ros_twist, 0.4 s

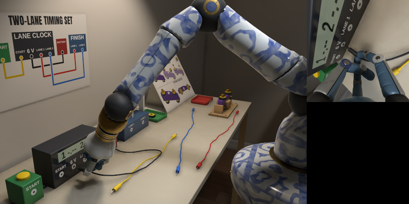R 615 212 44, 49 -3 -87, -87 6 -49, 14, tips 0 28 100, 8 2 145, -8 3 145. Base. Camera 130 744 475, 43 -85 -30, -89 -45 1

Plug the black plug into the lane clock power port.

twist: {linear: {x: 0.026, y: -0.001, z: 0.002}, angular: {x: -0.01, y: 0.00, z: -0.05}}
gripper: {position: 0.000}
thumb: {thumb_x: 0.000, thumb_y: 0.000, thumb_z: 0.000}
index: {index_x: 0.000, index_y: 0.000, index_z: 0.000}
middle: {middle_x: 0.000, middle_y: 0.000, middle_z: 0.000}
cmd_vel: {linear: {x: 0.000, y: 0.000}, angular: {z: 0.000}}
